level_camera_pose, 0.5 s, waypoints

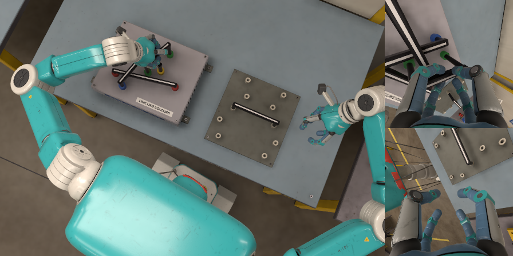R 343 1124 181, -45 87 -19, 89 41 -22, 45, tips 0 -29 123, 29 0 123, 0 29 123, -28 0 123. L -102 1208 439, 44 85 30, -1 -33 94, 22, tips 0 17 122, 18 0 123, 0 -18 124, -18 0 123. Base. Camera 1364, 1 99 16, 100 -1 0
R586781295455587481589541478045t500500500i500500500m500500500r500500500 L475802360544585530499467594022t500500500i500500500m500500500r500500500 B500500500

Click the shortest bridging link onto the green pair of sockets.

Rt500499500m500501501 L467785354544585530499467594068t500523501i524500500m500478499r477500501
